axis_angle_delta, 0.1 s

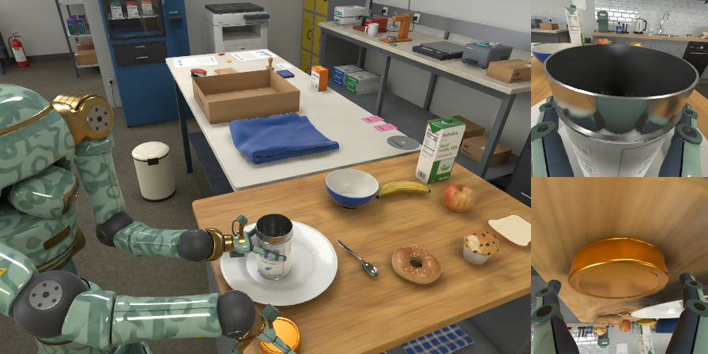R 534 60 923, 24 47 -85, -89 45 0, 83, tips 0 -57 92, 0 57 92. L 458 225 1000, 77 62 -14, 62 -78 0, 83, tips 0 56 93, 0 -55 94. Camera 679 -316 1536, -35 77 -54, 91 41 0

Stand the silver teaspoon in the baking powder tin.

right position: -0.1 -0.1 1.6; index: 0.0 0.0 0.0
left position: 0.0 0.0 2.7; rotation: 0.88 0.46 0.07 0.1; thumb: 0.0 0.0 0.0; index: 0.0 0.0 0.0
